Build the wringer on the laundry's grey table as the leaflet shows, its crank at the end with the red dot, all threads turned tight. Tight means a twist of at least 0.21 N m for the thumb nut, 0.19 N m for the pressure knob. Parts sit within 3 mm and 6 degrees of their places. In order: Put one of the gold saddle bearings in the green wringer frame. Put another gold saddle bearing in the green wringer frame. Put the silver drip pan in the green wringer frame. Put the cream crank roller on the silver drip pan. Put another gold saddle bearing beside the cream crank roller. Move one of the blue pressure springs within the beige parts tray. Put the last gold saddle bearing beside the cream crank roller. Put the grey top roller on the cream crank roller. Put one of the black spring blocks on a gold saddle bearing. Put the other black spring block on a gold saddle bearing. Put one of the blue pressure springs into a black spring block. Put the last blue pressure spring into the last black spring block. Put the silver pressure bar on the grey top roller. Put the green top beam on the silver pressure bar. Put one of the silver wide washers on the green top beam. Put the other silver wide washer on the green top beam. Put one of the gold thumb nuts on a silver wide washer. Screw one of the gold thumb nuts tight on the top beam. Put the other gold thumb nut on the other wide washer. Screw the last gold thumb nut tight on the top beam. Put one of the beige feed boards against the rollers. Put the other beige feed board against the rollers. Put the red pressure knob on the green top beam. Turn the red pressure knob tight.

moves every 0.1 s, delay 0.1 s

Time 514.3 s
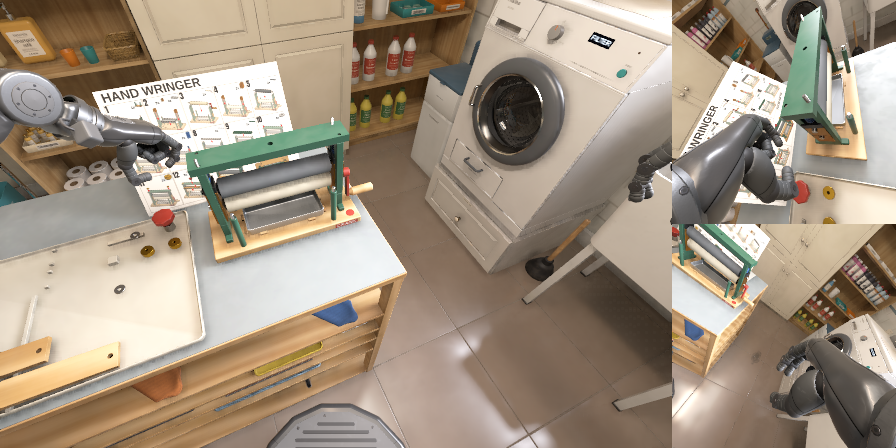C551 R602569313500600500465500594033t515523625i524570626m506571626r490540566l479539560e638552226 L413601360499600499440499420019t517477606i517431607m506457574r490460566l479461559e372552272 E500550

L466537466500518499500
L468537465500517499500
L470538464500517500500
L471538464500516500500
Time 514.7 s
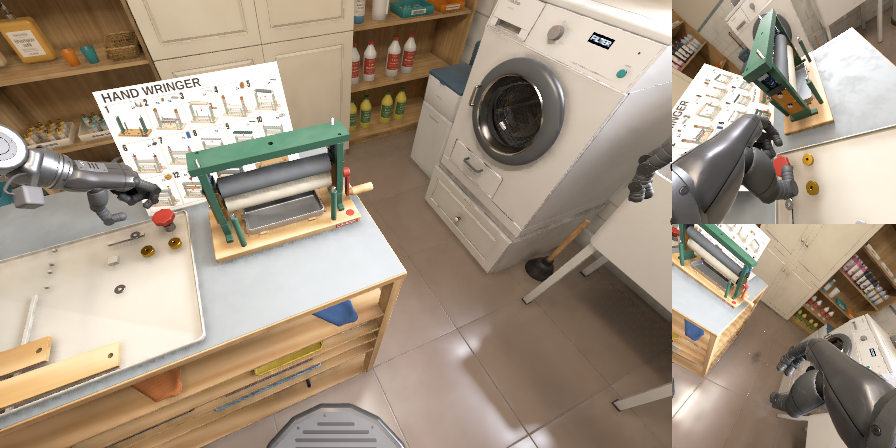C551 R602569313500600500465500594033t515523625i524570626m506571626r490540566l479539560e638552226 L400616347500600500423500436018t517477606i517430607m506456574r490460566l479461560e367557260 E500550

L472539463500516500500
L472539463500515500500
L474539464500514500500
L481538473500511500500e499502496
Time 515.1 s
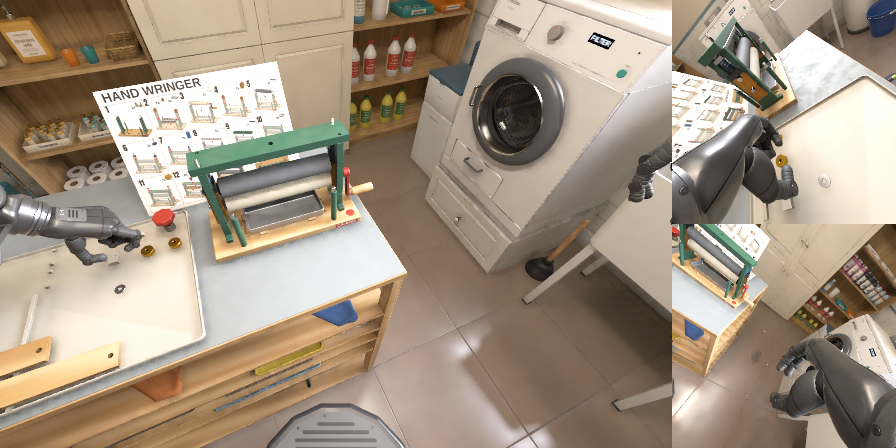C551 R602569313500600500465500594033t515523625i524570626m506571626r490540566l479539560e638552226 L389631332500600500411500454018t517477606i517430607m506456574r490460567l479461560e365558252 E500550

L488535483500507500500
L495522494
L498510498499501500500
hold
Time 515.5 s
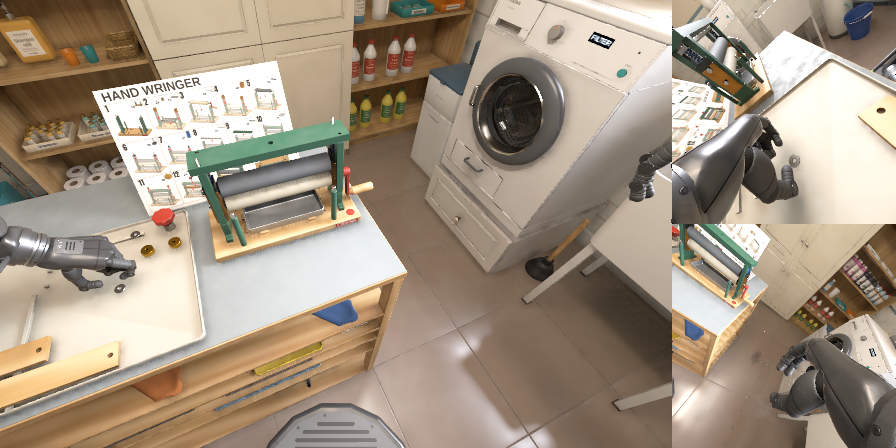C551 R602568313500600500465500594033t515523625i524570626m506571626r490540566l479539560e638552226 L385642326500600500408500461018t517477606i517430607m506456574r490460567l479461560e365560252 E500550

hold
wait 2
L501500501
L502500502
hold
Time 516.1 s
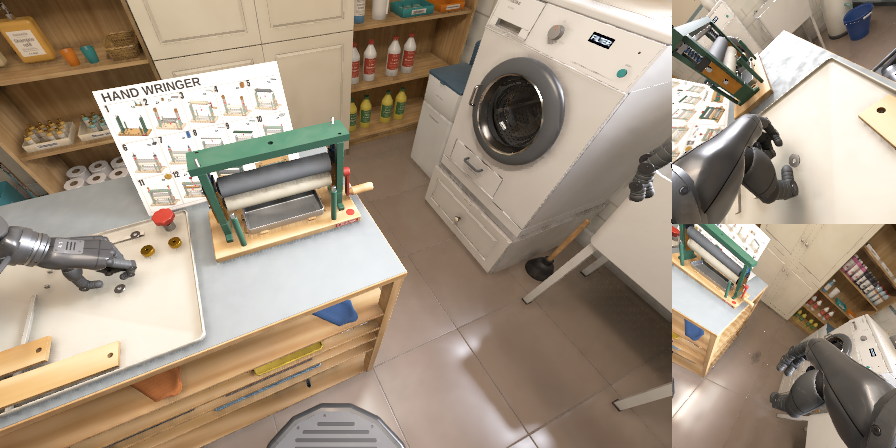C551 R602568313500600500465500594033t515523625i524570626m506571626r490540566l479539560e638552226 L385642326500600500408500461018t517477606i517430607m506456574r490460567l479461560e365560252 E500550

hold
L500499500
hold
L500501500
L499507500
L497514499
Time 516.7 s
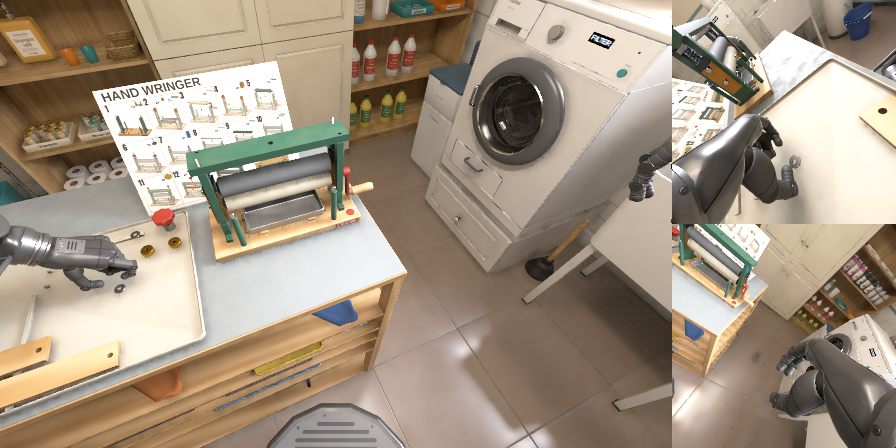C551 R602568313500600500465500594033t515523625i524570626m506571626r490540566l479539560e638552226 L385643326500600500408500461018t517477606i517430607m506456574r490460567l479461560e366560253 E500550

L497518499
L499517500
L500510501
hold
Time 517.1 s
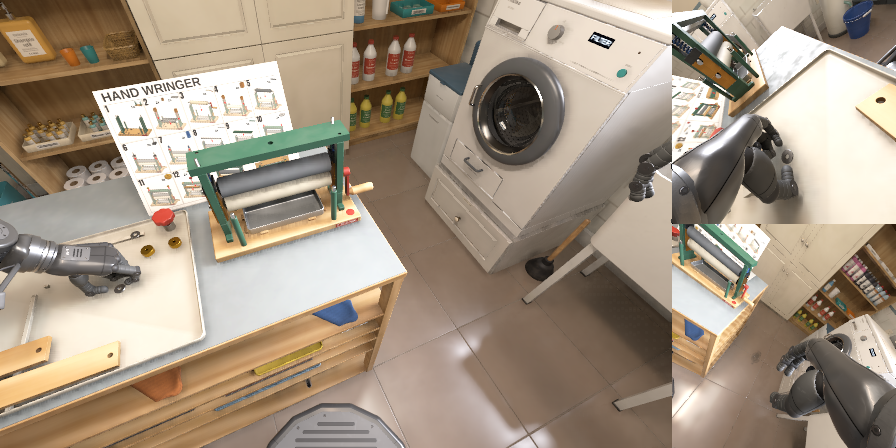C551 R602568313500600500465500594033t515523625i524570626m506571626r490540566l479539560e638552226 L384649326500600500408500461018t517477606i517430607m506456574r490460567l479461560e366562254 E500550

hold
L500500500
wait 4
L499500500i499499501
hold
hold
